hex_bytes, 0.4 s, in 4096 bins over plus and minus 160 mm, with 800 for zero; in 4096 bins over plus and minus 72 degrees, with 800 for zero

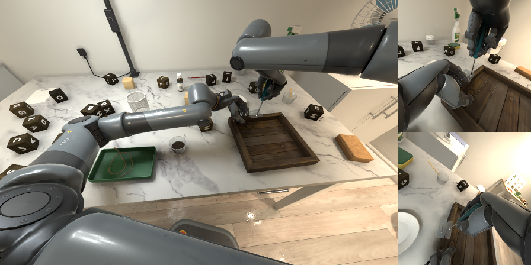R 259 307 450, 0 100 0, 100 0 -5, 2, tips 24 35 123, 25 62 126, 6 46 119, -14 43 56. L 184 376 408, 66 69 -29, -43 3 -90, 34, tips 17 -22 124, 26 -72 125, 6 -72 124, -15 -72 121. Base. Head 13 50. Camera 441, 0 76 65, 100 0 0

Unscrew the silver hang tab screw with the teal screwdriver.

7CB7C381E7FF7F842BFE7800800800800800800800800800800800800800800800800800800A3F800800800800800800800800800800800800800800800800800
